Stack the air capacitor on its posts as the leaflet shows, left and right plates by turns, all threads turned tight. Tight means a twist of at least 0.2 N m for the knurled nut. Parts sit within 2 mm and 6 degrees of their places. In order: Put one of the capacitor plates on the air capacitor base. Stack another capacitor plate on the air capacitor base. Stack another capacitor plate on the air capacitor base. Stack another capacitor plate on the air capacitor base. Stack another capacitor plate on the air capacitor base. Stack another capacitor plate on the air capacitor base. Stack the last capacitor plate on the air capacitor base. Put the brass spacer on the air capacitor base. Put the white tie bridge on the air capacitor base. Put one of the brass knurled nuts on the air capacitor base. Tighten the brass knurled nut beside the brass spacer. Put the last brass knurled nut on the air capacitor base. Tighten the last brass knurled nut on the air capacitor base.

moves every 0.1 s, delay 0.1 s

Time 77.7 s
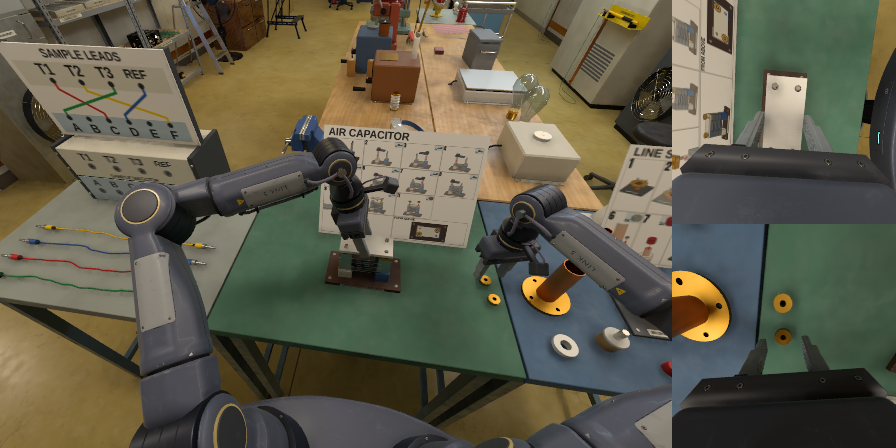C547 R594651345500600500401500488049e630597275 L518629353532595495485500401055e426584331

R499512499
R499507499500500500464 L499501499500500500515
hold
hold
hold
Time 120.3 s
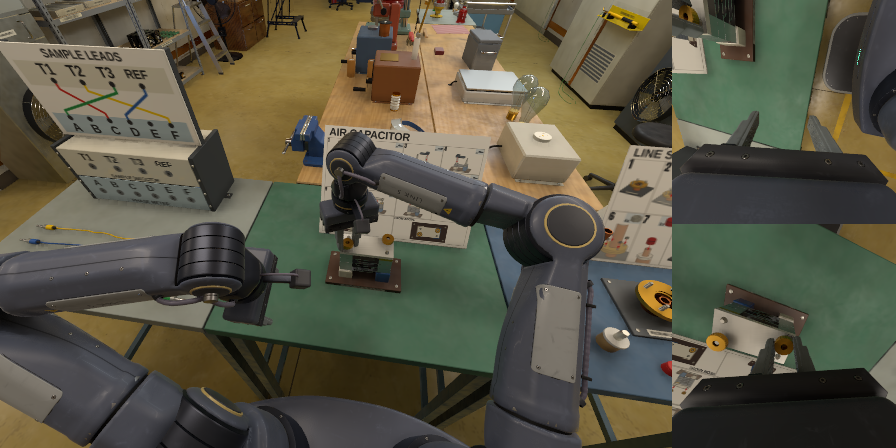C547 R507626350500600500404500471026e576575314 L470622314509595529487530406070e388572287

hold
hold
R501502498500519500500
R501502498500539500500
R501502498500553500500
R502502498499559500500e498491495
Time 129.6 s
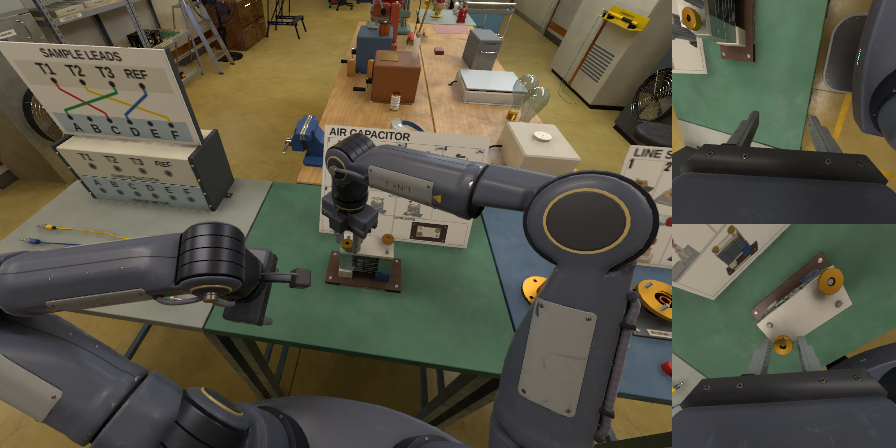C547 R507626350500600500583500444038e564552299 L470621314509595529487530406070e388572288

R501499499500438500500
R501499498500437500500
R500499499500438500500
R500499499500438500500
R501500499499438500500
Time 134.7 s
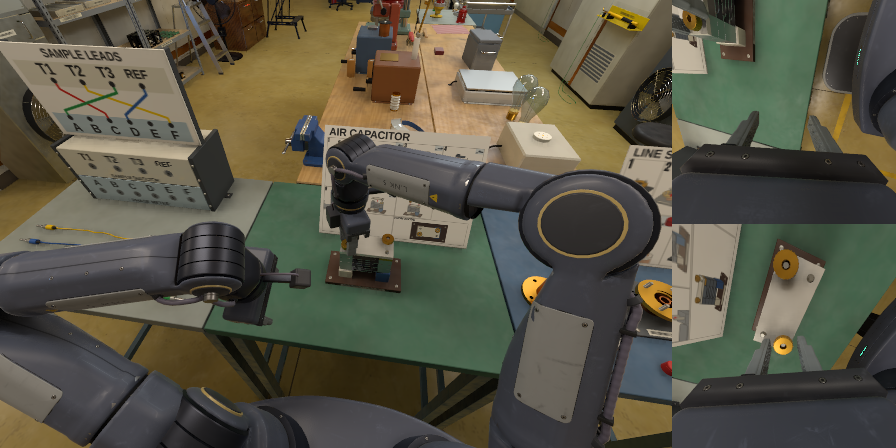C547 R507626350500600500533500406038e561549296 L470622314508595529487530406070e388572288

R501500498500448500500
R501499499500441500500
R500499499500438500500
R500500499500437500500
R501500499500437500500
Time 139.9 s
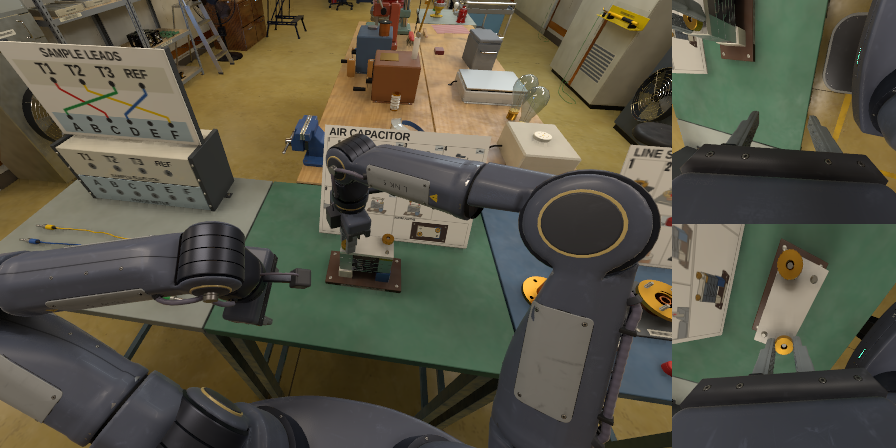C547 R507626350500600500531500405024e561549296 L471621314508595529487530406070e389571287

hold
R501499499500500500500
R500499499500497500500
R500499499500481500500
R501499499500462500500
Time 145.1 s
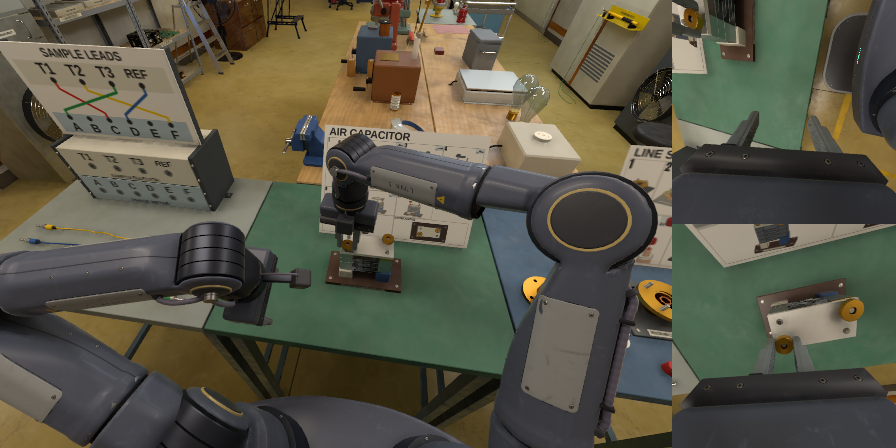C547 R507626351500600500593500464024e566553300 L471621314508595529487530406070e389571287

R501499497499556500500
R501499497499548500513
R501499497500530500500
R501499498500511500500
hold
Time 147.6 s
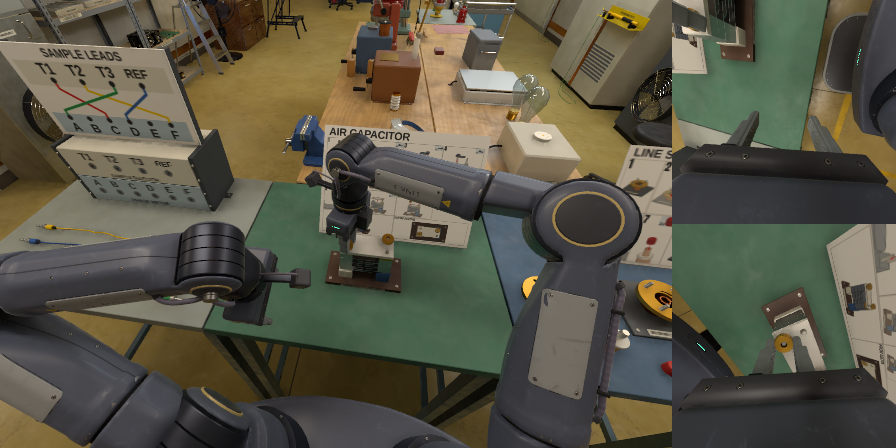C547 R507626350500600500547500589025e571561306 L470621314508595529487530406070e388572287

R500499499500504500500
R500499499500523500500
R500499499500544500500
R501499499500557500500
R501499499501561500500
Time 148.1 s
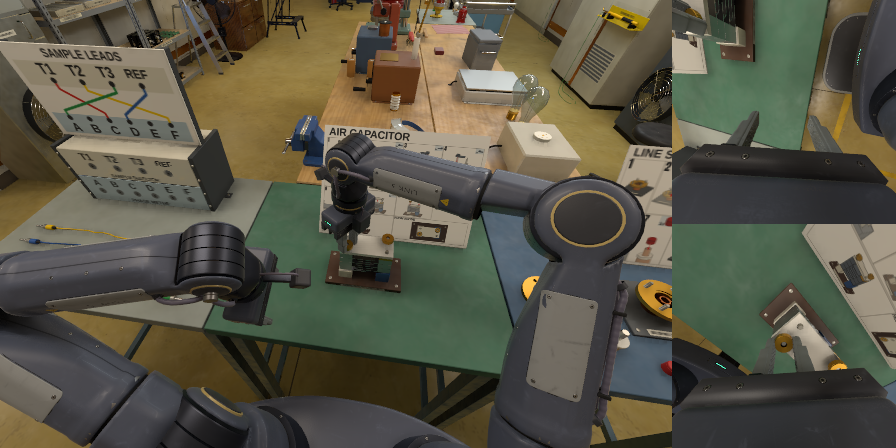C547 R507626350500600500578500562024e570559305 L470621314508595529487530406070e388572288

R501499499501563500500
R501499499501563500500
R502499499501562500500
R502499499500562500500
R502499499500561500500
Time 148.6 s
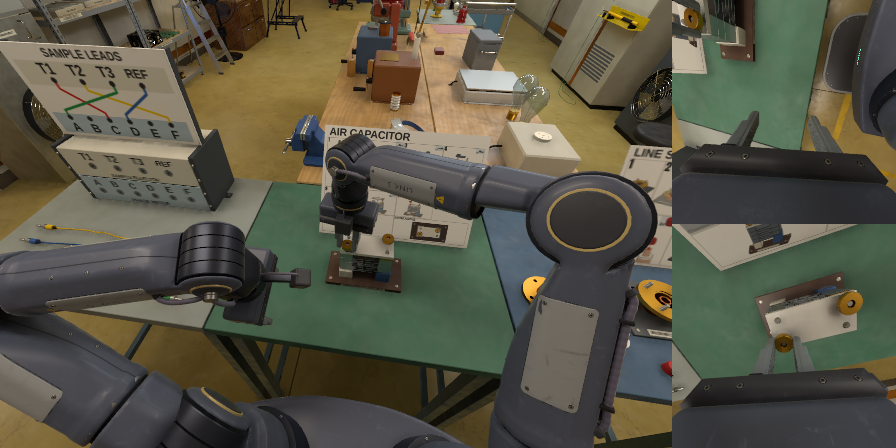C547 R507626350500600500585500448025e565552299 L471621314508595529487530406070e389571288

R502499499500555499500
R503499499500536499500
R502499498500515499500
R502499498500504500500
hold
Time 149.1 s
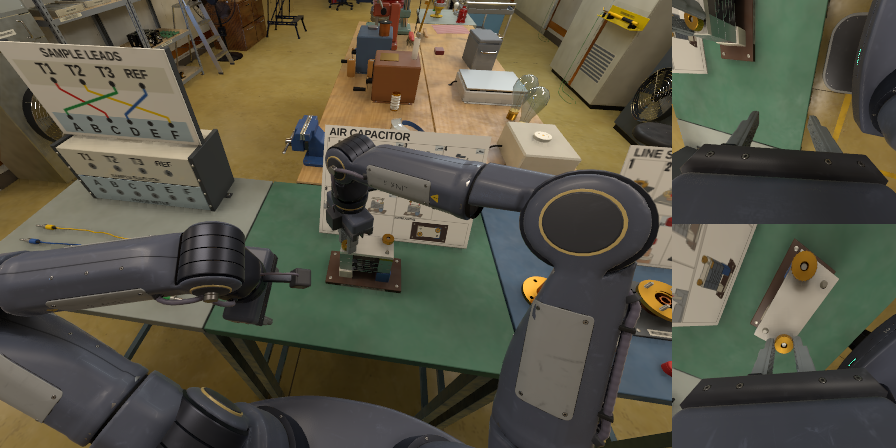C547 R507626350500600500548500412026e562550297 L471621314508595529487530406070e389571287

hold
R502499498500500500513
hold
hold
hold
R501498499
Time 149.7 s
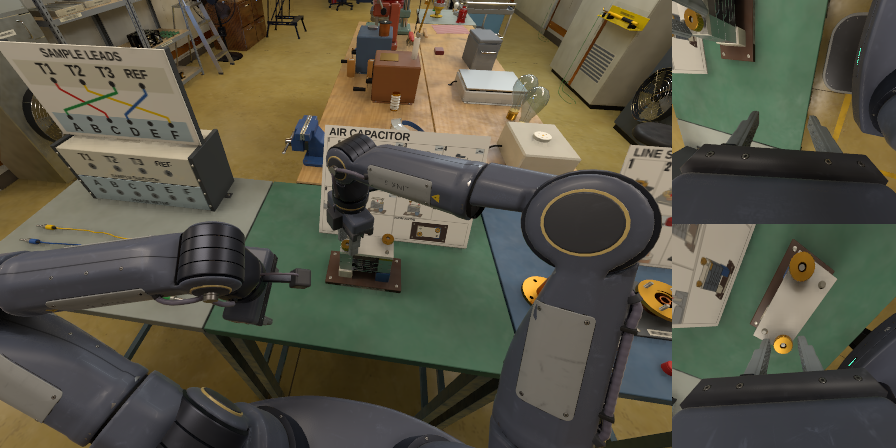C547 R507626350500600500547500412039e562550297 L470621314508595529487530406070e388571288

R503491499
R507483498501500499500
R521478498504500499500
R538477498506500500500
R555483497509500500500
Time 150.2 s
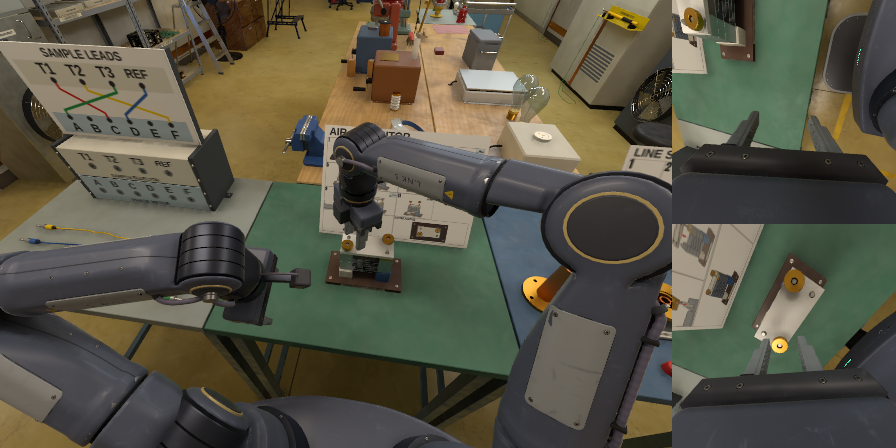C547 R513619350501600504547503412039e565548293 L471621314509595529487530406070e389572287

R563492497510500499500
R568499497511500499500
R567504497511500499500
R562509496510500499500
R556511497509500499500
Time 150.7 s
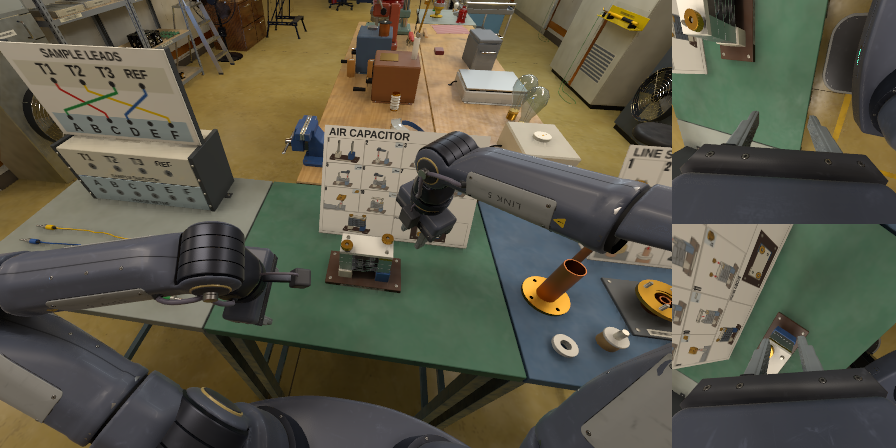C547 R545618349501598522547519414039e581540273 L470621314509595529487530406070e388572288

R542509498507500499500
R527506498505500499500
R512503498
hold
hold
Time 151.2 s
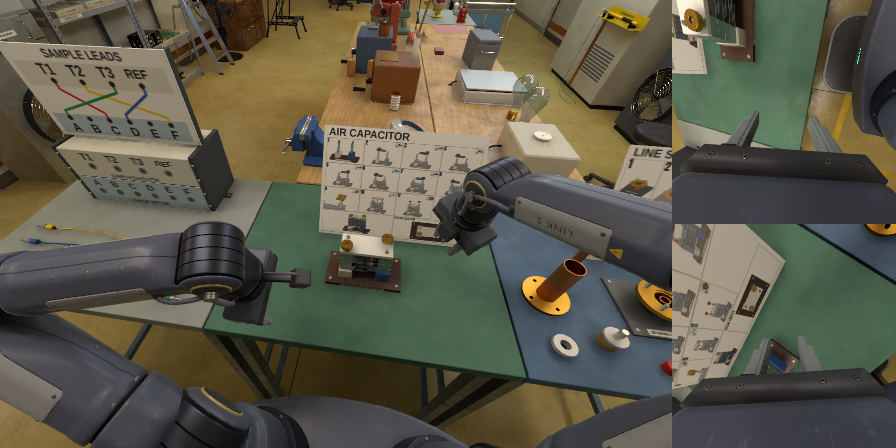C547 R561622349502595531548526416039e585539262 L470621314508595529487530406070e388572288

hold
hold
hold
R499499500
hold
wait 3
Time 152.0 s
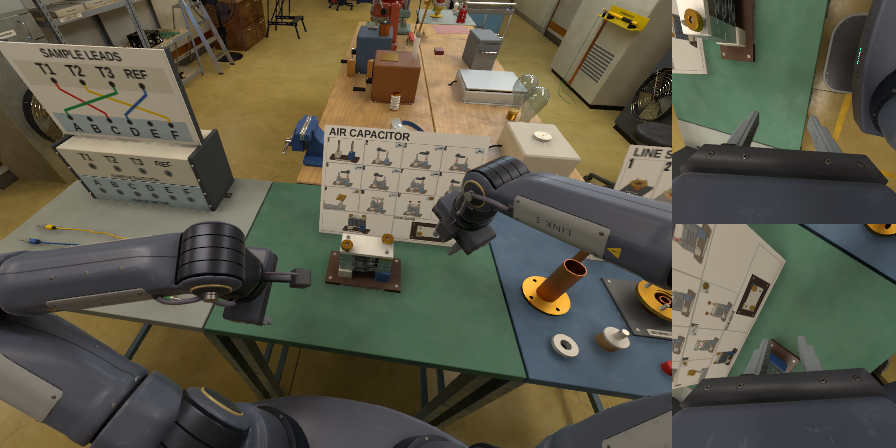C547 R561621349503595530548526416039e585539262 L470621314508595529487530406070e388571288

hold
hold
hold
hold
hold
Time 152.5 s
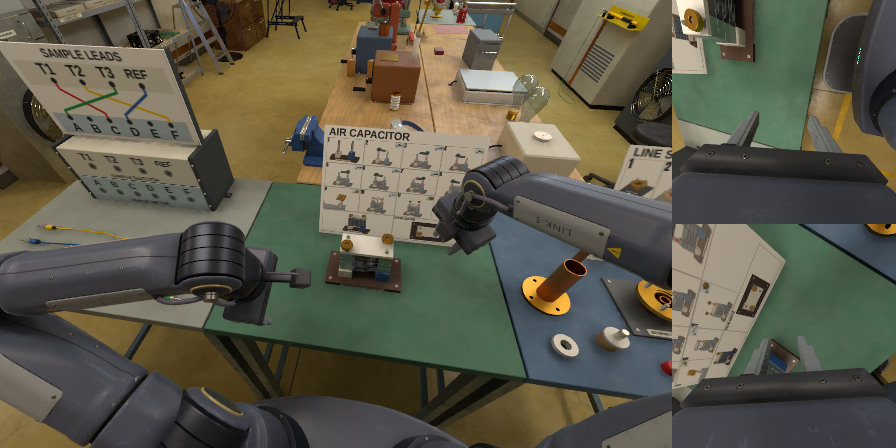C547 R561621349503595530548526416039e585539262 L470621314508595529487530406070e388572288

done
